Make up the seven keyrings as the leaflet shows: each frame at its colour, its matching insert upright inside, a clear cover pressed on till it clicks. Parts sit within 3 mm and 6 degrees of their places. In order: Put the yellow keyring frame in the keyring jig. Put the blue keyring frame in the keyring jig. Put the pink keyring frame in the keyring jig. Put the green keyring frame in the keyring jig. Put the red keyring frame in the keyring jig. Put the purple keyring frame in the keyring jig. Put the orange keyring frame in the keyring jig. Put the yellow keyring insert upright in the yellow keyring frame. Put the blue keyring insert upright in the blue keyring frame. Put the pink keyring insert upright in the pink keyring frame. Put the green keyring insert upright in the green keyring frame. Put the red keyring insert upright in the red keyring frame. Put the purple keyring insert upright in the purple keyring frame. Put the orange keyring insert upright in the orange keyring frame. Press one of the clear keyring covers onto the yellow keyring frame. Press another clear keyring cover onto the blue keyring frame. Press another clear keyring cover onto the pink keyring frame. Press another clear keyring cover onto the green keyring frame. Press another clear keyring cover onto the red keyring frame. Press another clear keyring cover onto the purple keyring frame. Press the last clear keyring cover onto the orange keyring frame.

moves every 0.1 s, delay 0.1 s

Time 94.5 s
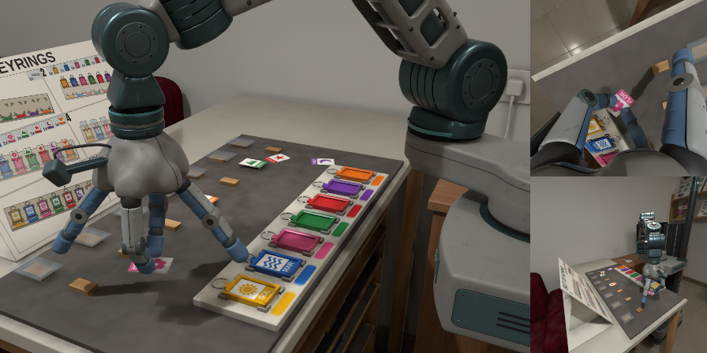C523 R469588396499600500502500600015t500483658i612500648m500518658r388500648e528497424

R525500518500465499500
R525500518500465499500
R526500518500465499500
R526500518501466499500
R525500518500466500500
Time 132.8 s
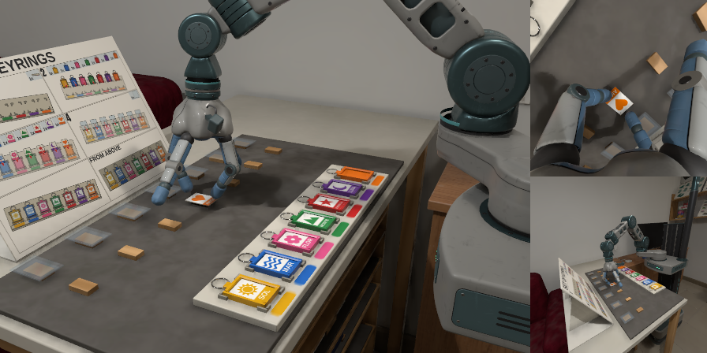C523 R475599469495599491411500545040t500471657i624500638m500530658r376500638e539498463

hold
hold
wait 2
Rt500505500m500495500
hold
Rt500505500m500495500
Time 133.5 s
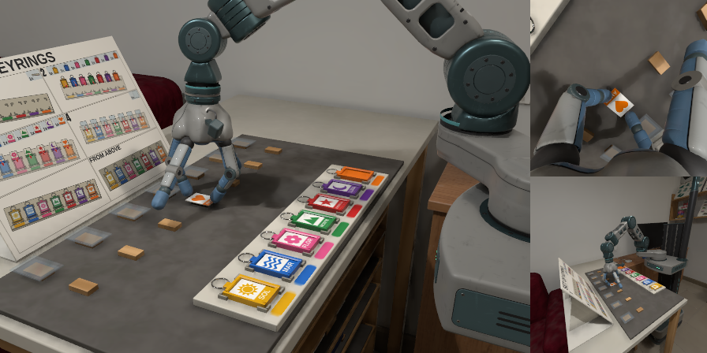C523 R475600469495599491411500545038t500472657i624500638m500529658r376500638e538498463

Rt500505500m500494500
Rt500505500m500495500
Rt500501499m500498499
Rt500503498i498500502m500494497r502500502
Ri496500504r504500504
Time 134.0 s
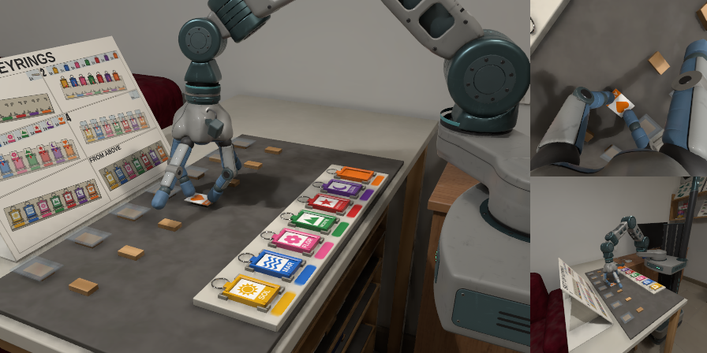C523 R475600469495599491411500545028t500477658i624500638m500525659r376500638e538498463

Ri495500504r505500504
Ri496500504r507500505
Ri496500503r507500505
Ri495500504
hold
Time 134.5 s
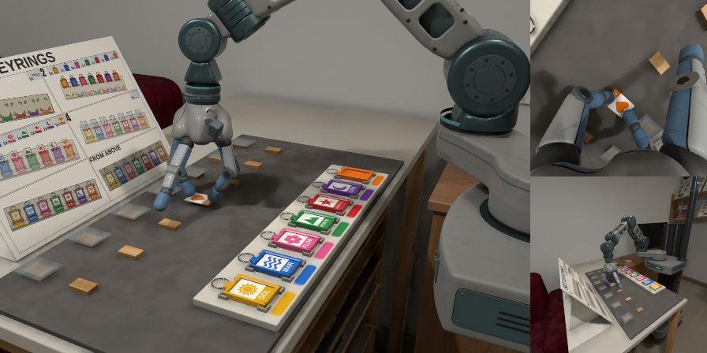C523 R475600469495599491411500545029t500477658i619500643m500524658r383500644e538498463

R501495500i496500503r502500502
R501487500
R507478502r503500502
R518470506
R533473511i498500501
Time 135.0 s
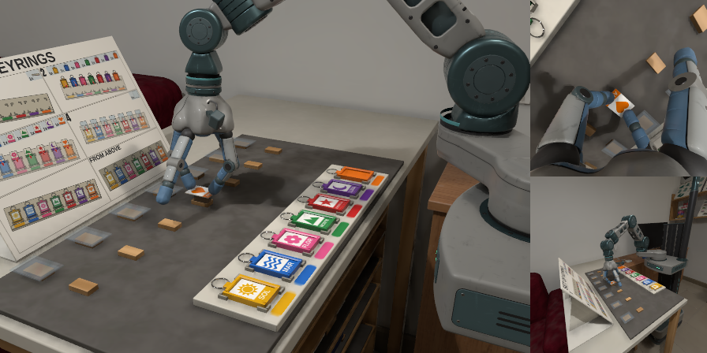C523 R476595469495599491411499545029t500477658i614500647m500524658r387500647e541496463

R544485515
R550496517
R552499517499500499500
R553500517
R552500518
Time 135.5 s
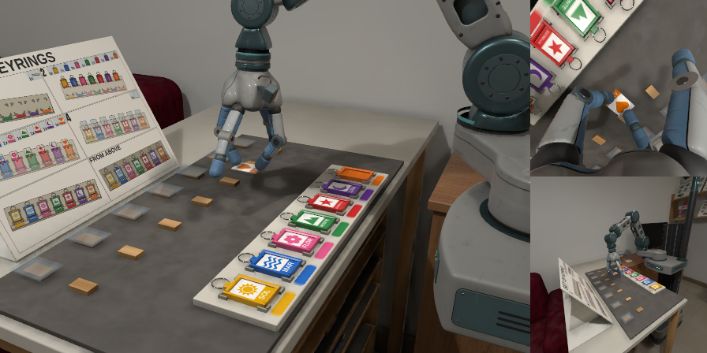C523 R498588477495599491411499545029t500477658i612500648m500524658r389500648e561487464

R552500517
R552500517
R552500517
R551500517
R546502516
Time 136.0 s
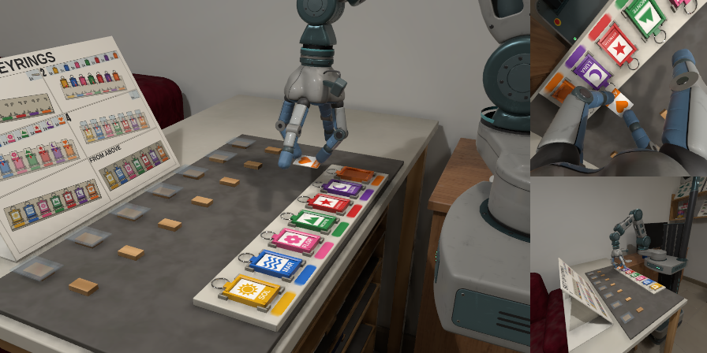C523 R526588486495599491411500545029t500477658i612500648m500524658r389500648e582482465

R539505513e525500500
R529508510
R521510507
R512510504
R507507503
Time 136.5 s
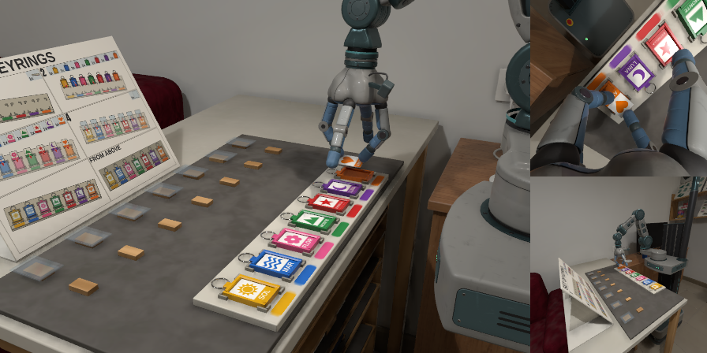C523 R545591492495599490411500545029t500477658i612500648m500524658r389500648e593481465

R504504501
hold
hold
R500500500
hold
hold
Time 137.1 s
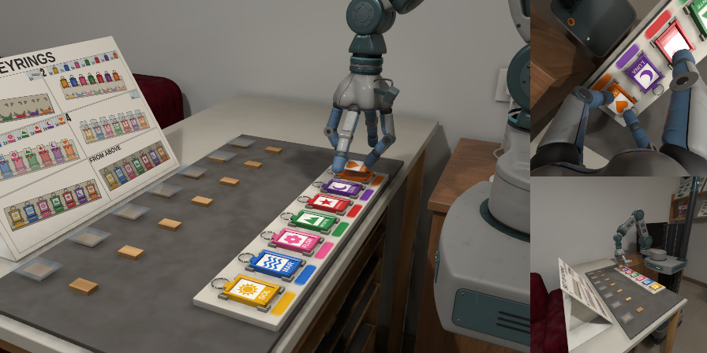C523 R547593493496599490411500545029t500477658i612500648m500524658r389500648e593482465

R500506501500499500500
R500511501
R500511501
R499507500
R500504500
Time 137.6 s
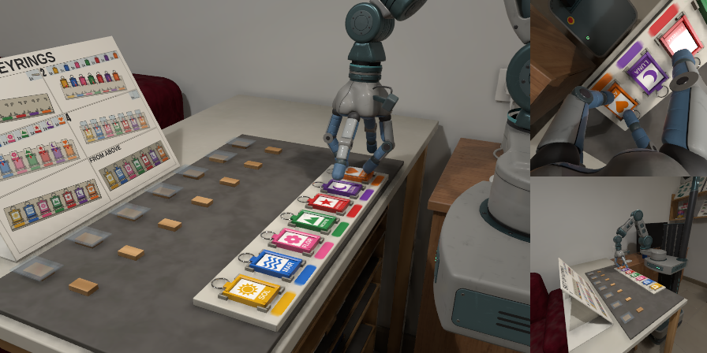C523 R547597493496599490410500544029t500477658i612500648m500524658r389500648e591483467

hold
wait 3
Rt500502499i501500499m500497498r499500499
Rt500496499i506500496m500503499r494500496
Rt500489500i510500493m500511500r489500492
Rt500487500i511500491m500514500r489500492
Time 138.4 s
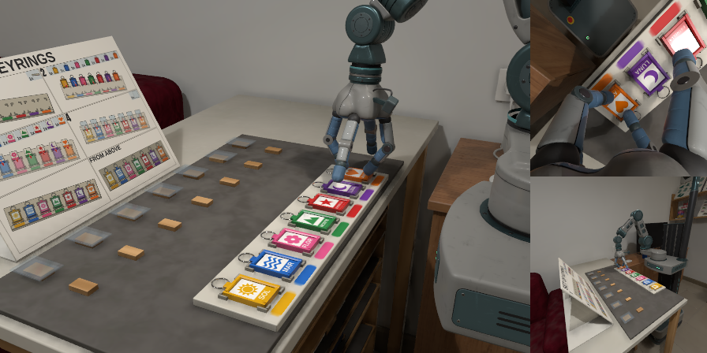C523 R547598493496599490410500544029t500476657i613500647m500524657r388500647e591483468

Rt500487501m500515501
Rm500511501r496500496
Rt500498500m500503500
Rr499500499
R499495500t500501500m500498500
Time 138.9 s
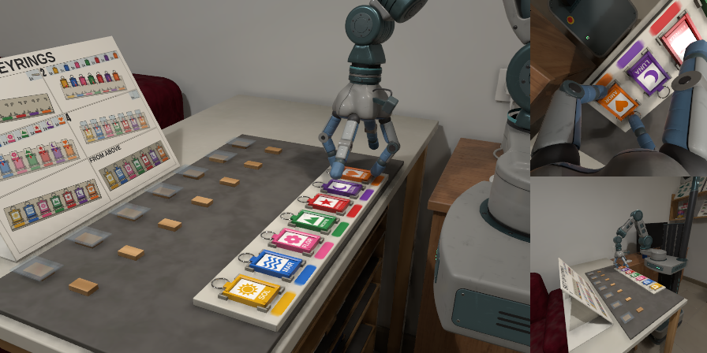C523 R547598493496599490410500544059t500461657i624500638m500539657r376500638e591483468

R499486499
R491479494
R478477485
R465482477500500500500
R457491471
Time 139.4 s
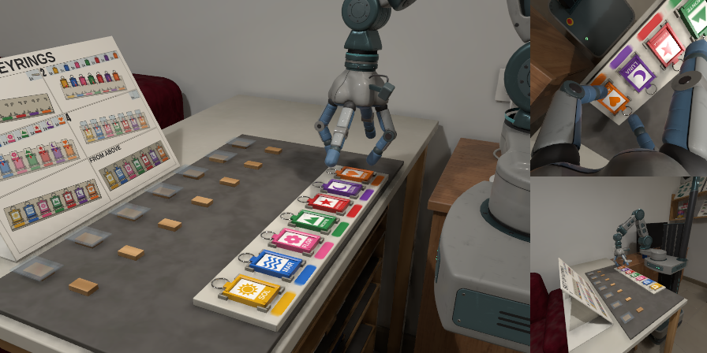C523 R543590490495599491410500544056t500462657i624500638m500537657r376500638e592481464

R453497469
R452500469
R453500469500500500500
R453500468501500500500
R453500468
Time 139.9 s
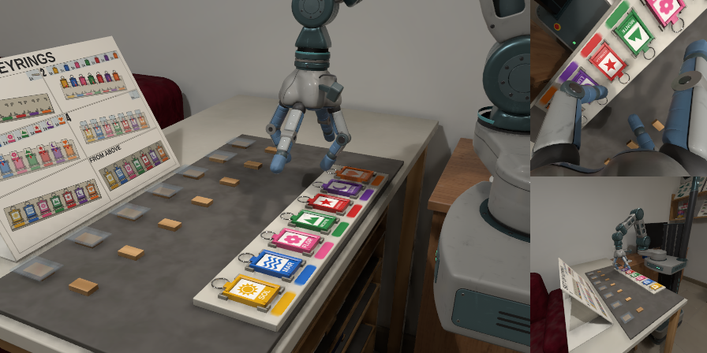C523 R521588476496599491410500545056t500462657i624500638m500537657r376500638e577482462

R452500468501500500500e464509492
R453500469501500500500e464511491
R453500469502500500500
R453500469
R452501468501500500500
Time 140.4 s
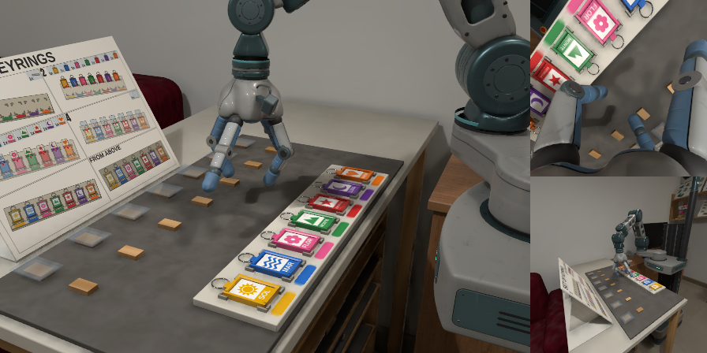C523 R494588458497600493411500545056t500462657i624500638m500537657r376500638e557486457

R453500469501500500500
R453500469
R453500468502500500500
R453500468
R452500468
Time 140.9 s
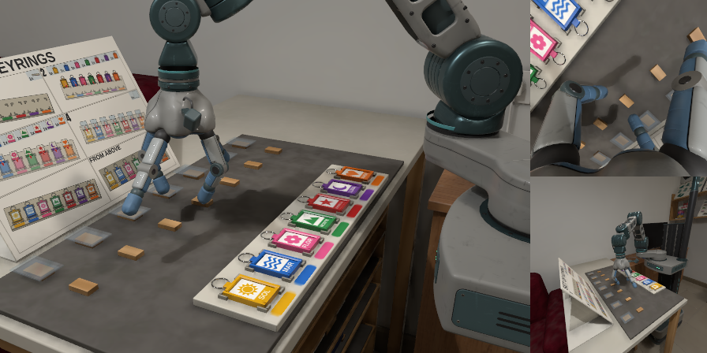C523 R468588441498600496411501545056t500462657i624500638m500537657r376500638e535493448

R453501469501500500500
R453501469502499500500
R453500468e461528474
R453501469502500501500
R455503471
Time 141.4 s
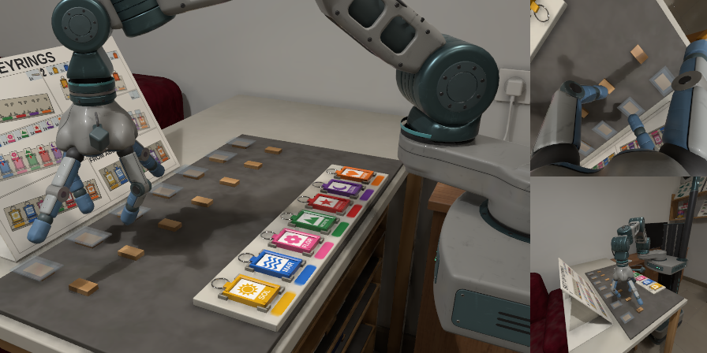C523 R443588424500600498410501544056t500462657i624500638m500537657r376500638e513506435

R460507473501500500500
R470511480501500500500
R481512488
R489510494
R495507497
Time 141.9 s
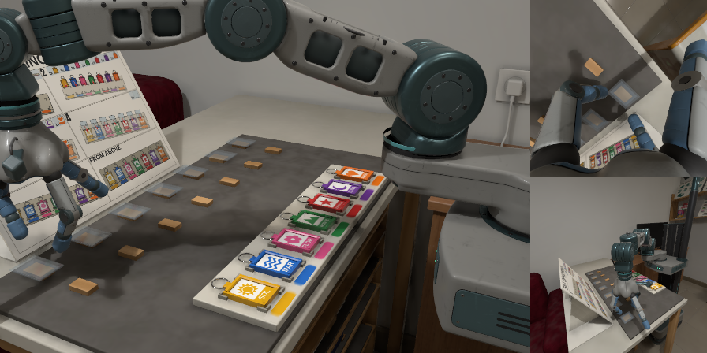C523 R425592412501600499411501545056t500462657i624500638m500537657r376500638e496521421

hold
hold
hold
hold
hold
